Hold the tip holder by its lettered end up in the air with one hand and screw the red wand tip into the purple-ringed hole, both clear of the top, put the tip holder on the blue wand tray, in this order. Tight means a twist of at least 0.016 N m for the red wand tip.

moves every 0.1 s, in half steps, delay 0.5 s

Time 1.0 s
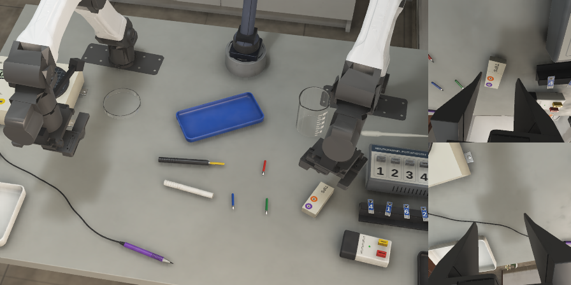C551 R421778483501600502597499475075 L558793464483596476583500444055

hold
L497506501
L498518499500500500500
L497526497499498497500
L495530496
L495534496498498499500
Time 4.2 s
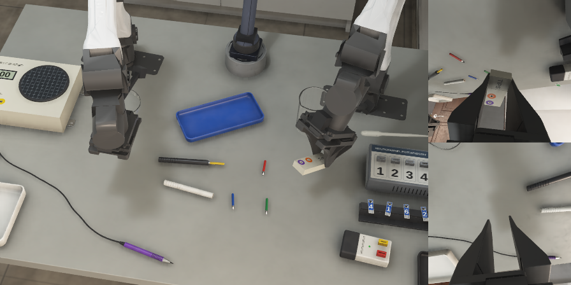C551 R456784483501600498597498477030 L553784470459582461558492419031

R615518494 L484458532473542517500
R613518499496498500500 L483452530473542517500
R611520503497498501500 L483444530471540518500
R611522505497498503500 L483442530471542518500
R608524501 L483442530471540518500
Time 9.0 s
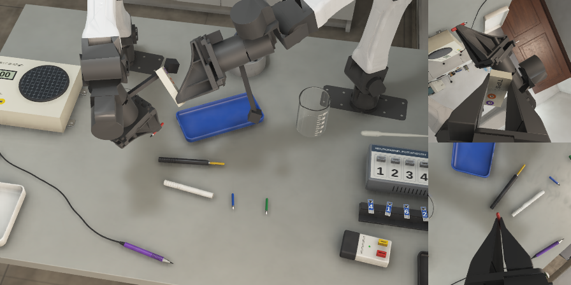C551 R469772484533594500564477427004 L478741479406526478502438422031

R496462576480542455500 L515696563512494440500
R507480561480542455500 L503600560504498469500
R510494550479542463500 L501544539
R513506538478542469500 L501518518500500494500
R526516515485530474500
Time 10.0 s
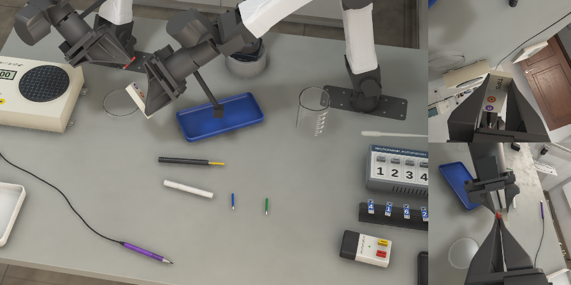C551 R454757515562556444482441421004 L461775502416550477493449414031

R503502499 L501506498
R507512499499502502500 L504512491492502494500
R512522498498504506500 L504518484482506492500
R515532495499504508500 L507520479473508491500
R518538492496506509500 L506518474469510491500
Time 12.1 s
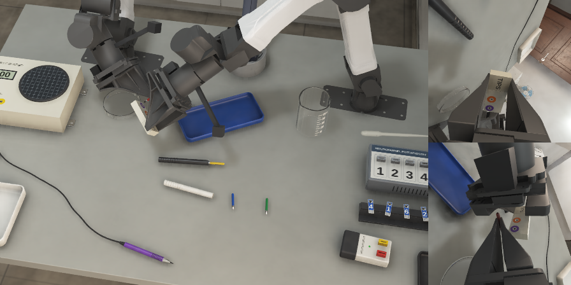C551 R466775511549554432476433430004 L463779492418549470470419450031

hold
R507504505
hold
R503506499498494495500
R502510494497492492500
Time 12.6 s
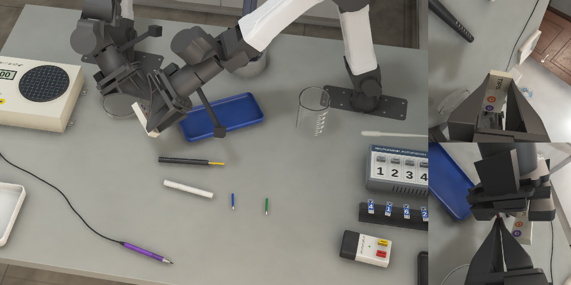C551 R469776509553552433475434429004 L464779491419549469470419450031

hold
R503502499500496496500
hold
hold
R501496492496498500500
R502492486496500500500
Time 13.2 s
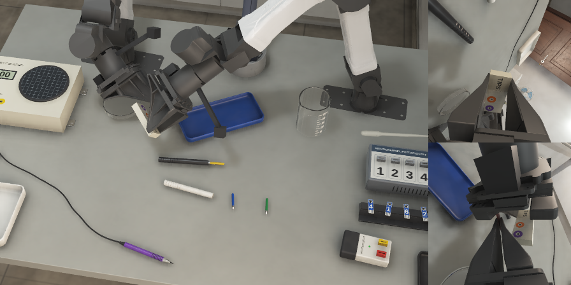C551 R469778509556551434476434429004 L464779491419549469470419450031

hold
R500490494
R500490494
hold
hold
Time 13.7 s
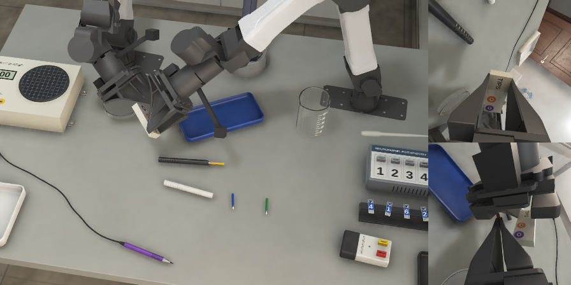C551 R469778508557550435475435428004 L464779491419550469470419450031

R499490493
R497490492496498500500
R495490491
R495490491
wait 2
R496498498496500498500
R497504501499498497500
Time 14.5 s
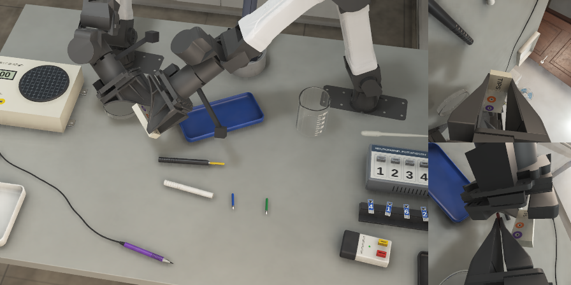C551 R469778507557550435475435428004 L464779491419550468470419450031

R497506501
hold
R500500500497500501500
hold
hold
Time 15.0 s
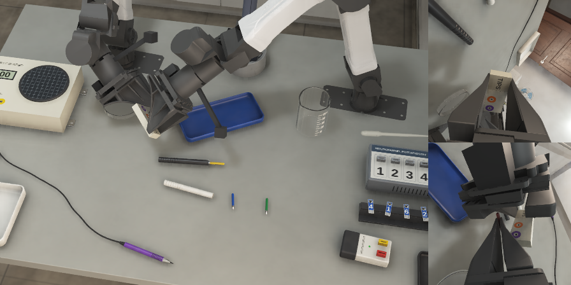C551 R468778507558549435475435428004 L464779491419549468470419450031

R501488498
R503476499
R502476496
hold
R501492498
hold
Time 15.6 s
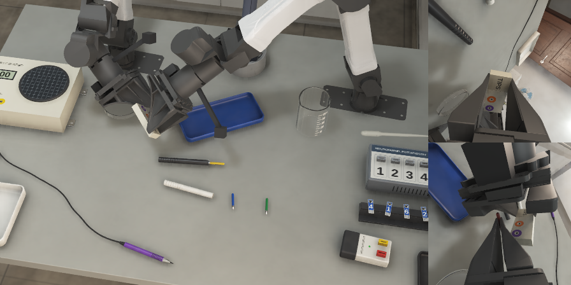C551 R468779507558550436475436428004 L464779491419549468470419450031

hold
R498492495498498499500
R496490494496498498500
R494490493
R494492493
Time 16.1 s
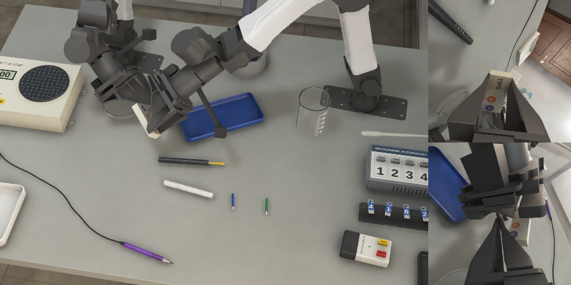C551 R468776507558549435475435428004 L464779491419549468470419450031

R494492493496500500500
hold
hold
hold
R499492497496498498500
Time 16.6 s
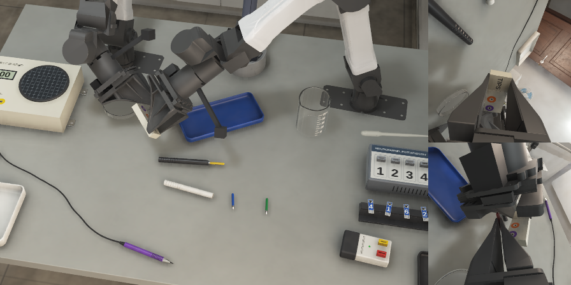C551 R467776506559549436475435428004 L464779491419549468470419450031

R498492499498498499500
hold
R498492499
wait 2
R497490497
R494488498
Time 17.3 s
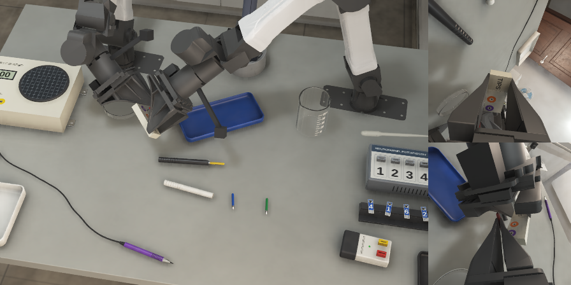C551 R467776506559549436475435428004 L464779491419549468470419450031

R496488498499498497500
hold
hold
hold
R499488497497498503500
R502484496496498505500
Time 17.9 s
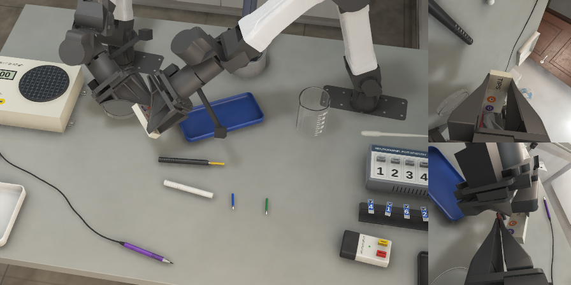C551 R466776506559549435475435428004 L464779491419549468470419450031

R500480496495498507500
R498478495492498508500
hold
hold
hold
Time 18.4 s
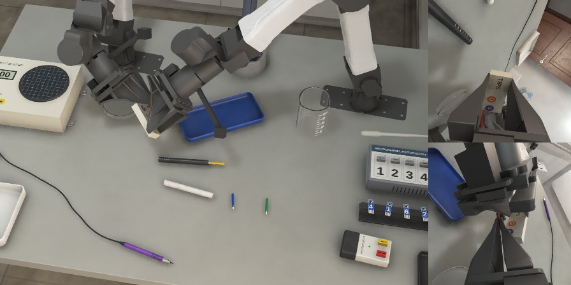C551 R466775506559549436476435428004 L464779491419549468470419450031

R500478494
R499474493496498500500
R498470490
R498468488
hold
hold
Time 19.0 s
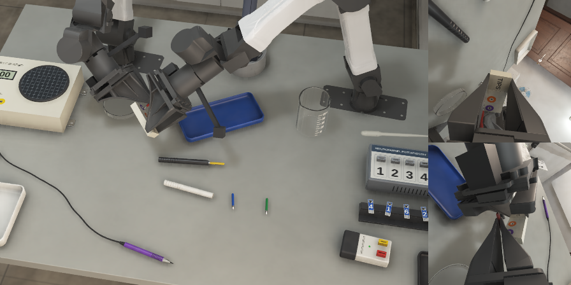C551 R466774506558551436478435428004 L463778491418548468472418450031

hold
R504504506497498503500
R503512508494496508500
R501514507494498508500
hold
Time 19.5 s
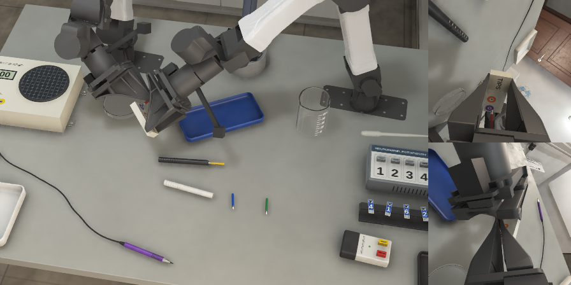C551 R465770505558550436478433429004 L463778491418547468472418450031

hold
hold
L502500501502506505509
L501490498502512510500
L500486500505518513500
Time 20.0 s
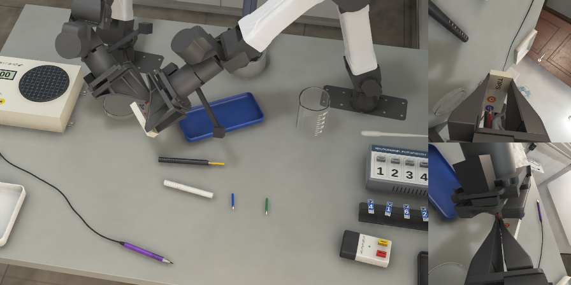C551 R466771505557550435481431430004 L463778491418547468472418450031

L499480497505520515500
L498474499506520518500
L498476499505520519507
L499486497506520518500
R498504499 L499494497506522516500
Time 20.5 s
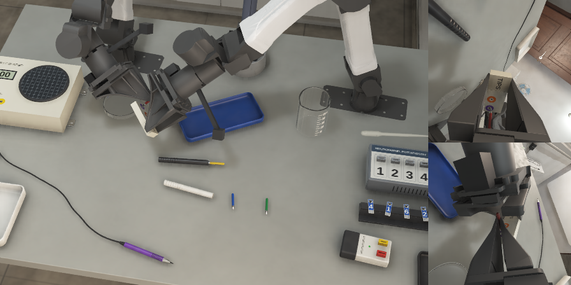C551 R466772506557550435481431430004 L463779491416546472472418450032

L499494497505522513500
L499494497505520513500
L498494495505518513500
L500494496504514512500
L500494496501510509500
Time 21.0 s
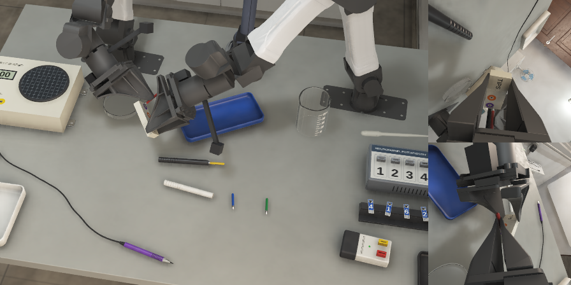C551 R466771506558549435481431430004 L463779491409540489471419450032

hold
hold
L500494496498500504490
hold
hold
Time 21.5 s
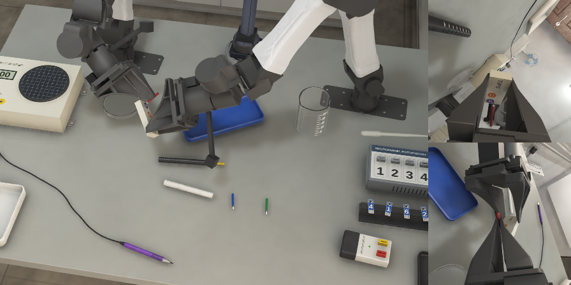C551 R466771506559549435481431430004 L463780491405532506470419450032

hold
hold
hold
R499490502502502501500 L497484503506496502500
R500476506503500497500 L494474508510490502500
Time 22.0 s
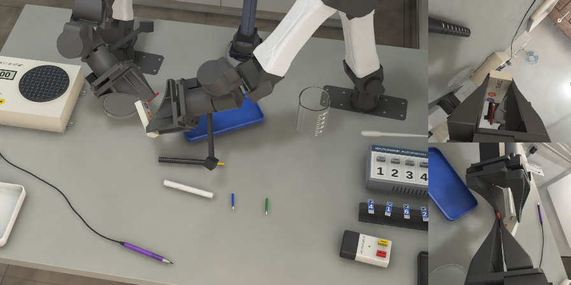C551 R466771506559549435481431430004 L463779491405531508469419450031

R492472508503500497500 L491468511517484501500
R485474509503500497500 L486458518519484501500
R481474509505500498500 L483452521520482504500
R482474508506500496500 L483450521522482505500
R482474508506500496500 L485454520522482505500
R482476508508500497500 L485458520521482502500
R480476507508500497500 L487460521522482500500
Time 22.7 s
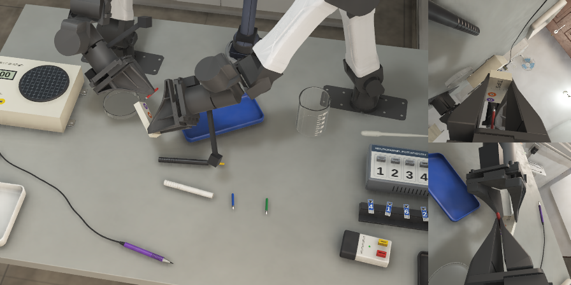C551 R466768507560550437480433428004 L463780493406534503470426440031

R482476506508500497500 L486462522522482500500
R484478506506502496500 L486470518520484500500
R489480506503502497500 L488478514515486500500
R492486503 L488482508510492502500
hold
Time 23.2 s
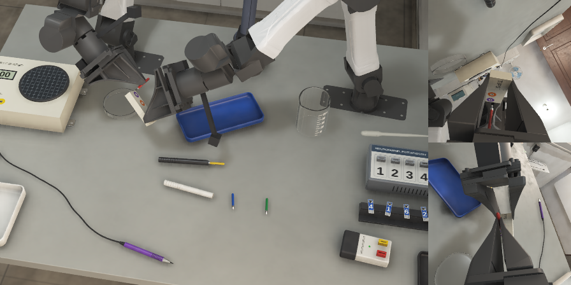C551 R461764510560553440479438424004 L461775498407537496479439423031

hold
hold
R503506497501496492500
R508518497501496487500
R508518497500496489500
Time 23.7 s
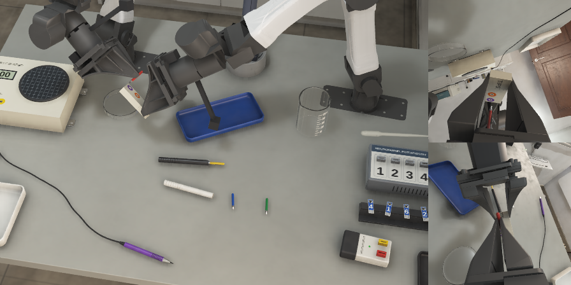C551 R458761511560555442478442422004 L459773501409541492486451414031

R504508500
hold
hold
R498496499
R494494498498500499500
R493494497
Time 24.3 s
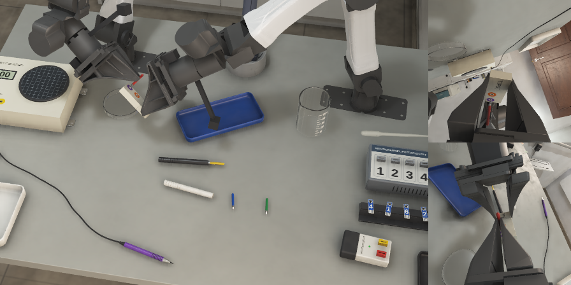C551 R459763511563553443476444421004 L459773501409541492486451414031

R493494497
hold
hold
R498496499
hold
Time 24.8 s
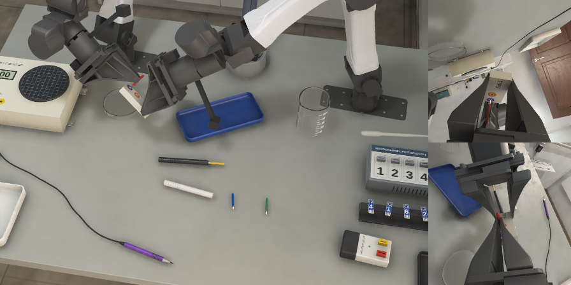C551 R458764510564553444476444420004 L459773501409541492486451414031

hold
R504500502
R509504504500500500500
R509506504
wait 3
R497500501
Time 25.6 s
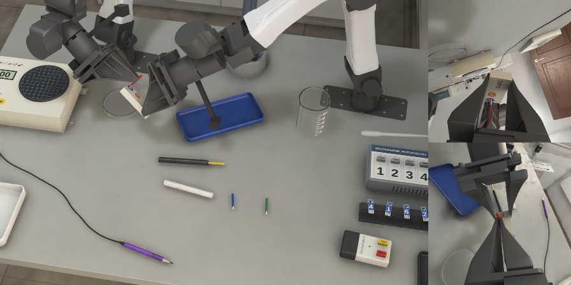C551 R458764510564553444476444421004 L460774501410542492485451414031

R493498497498500499500
R493496497
hold
L489486500500498506500
hold
R499496497
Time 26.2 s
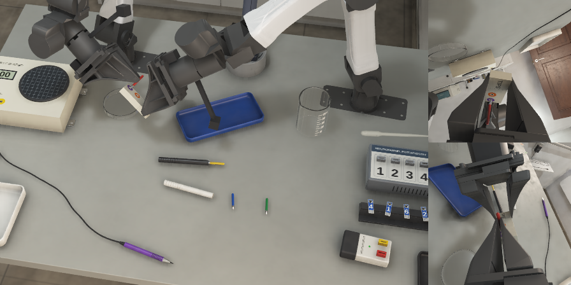C551 R458764511563553443476444421004 L459774502409542492485451414031

R500502500
R501510503500500500500
hold
R501508503
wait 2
R497506501500502496500 L497490507511490509500
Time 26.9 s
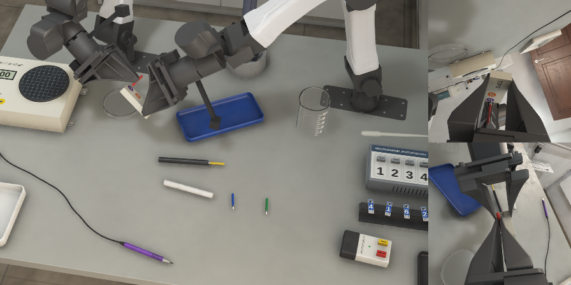C551 R458764511564552443476444421004 L460774502410542492485451414031

R494506500496504494500 L504494517525478513500
R496504500494506493500 L505498524536468517500
R496500498491508496500 L504498528542464518500
R496496498488510497500 L501502529545462517500
R496496498486510496500 L497508529545460517500
R499498497486510496500 L491504531548458515500
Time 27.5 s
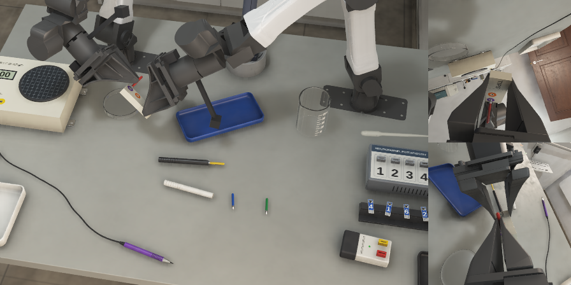C551 R457765511564551443475444422004 L460775503410542490489455411031

R499498497488510497500 L487498531548458515500
R498498499489510495500 L485494531547460517500
R498498499489508495500 L483490530545462517500
R498498499489508495500 L483488525540466514500
R499498497490506498500 L483486521533470514500
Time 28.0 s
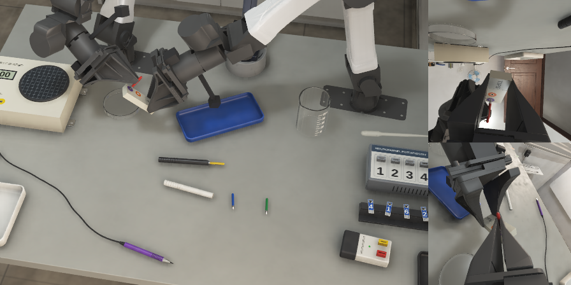C551 R457765511563545437469440426004 L460777509410538478518487403031

R499498497492504499500 L486488514520482510500
hold
L491490505503498503500
hold
hold
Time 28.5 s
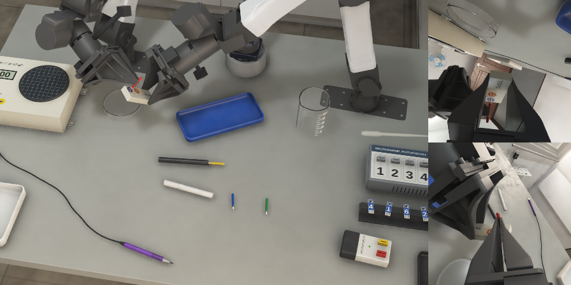C551 R457765511559538428462435434004 L458778516416540463550528418031

R506494502498500499500
R511490505500500500500 L492492503
R509490504
hold
hold
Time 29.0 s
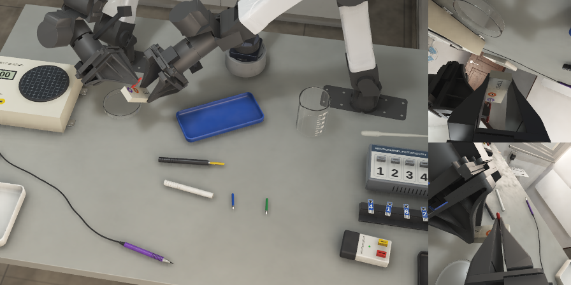C551 R457765511558537427461434436004 L458777517418541460554534423031

R506490502501492498511 L503492488479518498500
R500488500506490500500 L510488472455540494500
R502488496516492509500 L513486458432560487500
R504494495523496518500 L510478444418570483500
R504496495526498526500 L503476441410576478500
